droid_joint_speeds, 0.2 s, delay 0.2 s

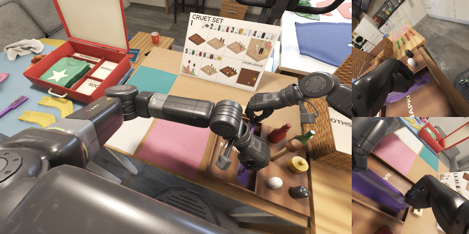R joints 79 44 -88 90 105 -59 -50, 474 -140 107, 0 -7 -100, 3 100 -7, 0, tips 15 38 125, 22 49 125, 4 48 126, -13 47 122, -27 49 109. L joints 61 14 -81 111 62 -60 0, 291 -136 107, -1 -7 -100, 3 100 -7, 0, tips 14 -43 123, 22 -54 126, 4 -54 124, -13 -48 122, -28 -51 109. Torso joints 290. Base. Head 20 54. Camera 81 23 608, 51 20 -84, 34 -94 -2

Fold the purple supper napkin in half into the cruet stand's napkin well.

[0.05, -0.16, -0.21, -0.05, -0.07, 0.17, 0.11, 1.00, 0.000, 0.000, 0.000, 0.000, 0.000, 0.000, 0.000, 0.000, 0.000, 0.000, 0.000, 0.000, 0.000, 0.000, 0.000, -0.13, 0.22, -0.02, 0.06, 0.00, 0.18, -0.17, 1.00, 0.000, 0.000, 0.000, 0.000, 0.000, 0.000, 0.000, 0.000, 0.000, 0.000, 0.000, 0.000, 0.000, 0.000, 0.000, 0.004, 0.000, 0.000, 0.00, 0.00, 0.00]
